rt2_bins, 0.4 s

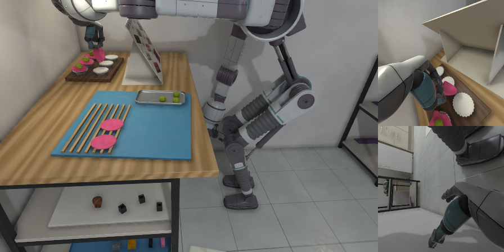R 6 -358 232, -80 -60 0, -47 62 -62, 119, tips 21 -14 152, 30 130 154, 6 130 155. L 821 29 948, -2 -2 -100, 19 98 -2, 0, tips 24 -44 133, 28 -64 136, 9 -55 78. Base. Camera 333 1229 1306, 2 -84 -54, -100 -5 3

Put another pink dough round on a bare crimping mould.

0 128 128 128 128 128 128 0 128 128 128 128 128 128 128 128 128 133 63 113 127 127 123 255 128 128 128 128 128 128 128 128 128 128 128 128
